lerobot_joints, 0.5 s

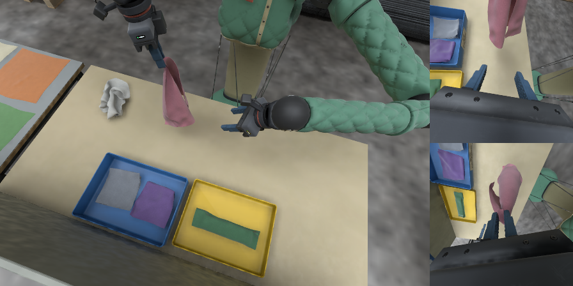R joints 95 51 -71 119 107 -99 -43, 640 -169 449, 0 17 -98, -91 -41 -7, 13. L joints 74 49 -70 117 109 -65 -37, 659 50 294, -12 -69 -72, -98 18 0, 61. Torso joints 720. Base. Camera 988 84 847, -39 -9 -92, -31 95 4
{"right_j1.pos": 95.1, "right_j2.pos": 50.6, "right_j3.pos": -71.0, "right_j4.pos": 118.6, "right_j5.pos": 107.2, "right_j6.pos": -98.7, "right_j7.pos": -43.2, "right_grip.pos": 12, "left_j1.pos": 73.5, "left_j2.pos": 48.7, "left_j3.pos": -69.8, "left_j4.pos": 117.4, "left_j5.pos": 108.7, "left_j6.pos": -64.9, "left_j7.pos": -37.3, "left_grip.pos": 56, "t1.pos": 719.7, "forward.pos": 0.0, "left.pos": 0.0, "turn_left.pos": 0.0}

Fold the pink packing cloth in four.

{"right_j1.pos": 94.1, "right_j2.pos": 50.5, "right_j3.pos": -69.8, "right_j4.pos": 118.8, "right_j5.pos": 106.7, "right_j6.pos": -99.2, "right_j7.pos": -62.7, "right_grip.pos": 6, "left_j1.pos": 73.9, "left_j2.pos": 45.3, "left_j3.pos": -69.6, "left_j4.pos": 112.6, "left_j5.pos": 112.5, "left_j6.pos": -69.7, "left_j7.pos": -45.6, "left_grip.pos": 53, "t1.pos": 719.8, "forward.pos": 0.0, "left.pos": 0.0, "turn_left.pos": 0.0}
